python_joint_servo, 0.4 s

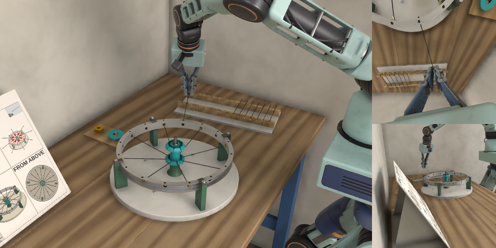R joints -39 59 -63 97 48 47 30, 584 -108 142, 12 -29 -95, 92 39 0, 5. Torso joints 357. Base. Camera -19 967 752, 42 -75 -51, -86 -51 3
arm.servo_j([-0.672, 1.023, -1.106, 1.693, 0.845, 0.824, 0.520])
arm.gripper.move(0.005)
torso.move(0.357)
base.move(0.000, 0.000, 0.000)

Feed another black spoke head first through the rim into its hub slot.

arm.servo_j([-0.734, 1.039, -1.139, 1.728, 0.860, 0.808, 0.535])
arm.gripper.move(0.000)
